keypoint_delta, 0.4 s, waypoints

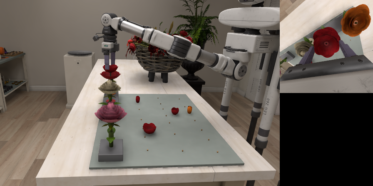R -146 240 1095, 0 100 0, 20 0 98, 81. Base. Camera 1381, 1 33 94, 100 -4 0

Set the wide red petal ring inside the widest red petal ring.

R500529500501499505499499496
